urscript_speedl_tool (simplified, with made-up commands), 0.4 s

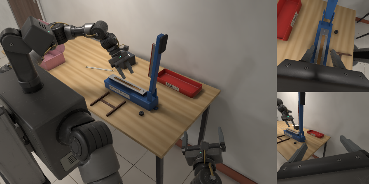R 190 654 540, 18 7 98, 94 -32 -15, 110. L -108 746 1067, 43 82 -37, -66 0 -76, 55. Base. Camera 1683, -4 64 77, 100 6 0

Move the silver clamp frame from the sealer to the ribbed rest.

right: speedl(in_tool([0.000, 0.000, 0.000, 0.00, 0.00, 0.00]), a=5)
right: rq_move(0)
left: speedl(in_tool([-0.080, 0.001, 0.067, 0.00, 0.00, 0.00]), a=5)
left: rq_move(128)
set_base([0.000, 0.000, 0.000])
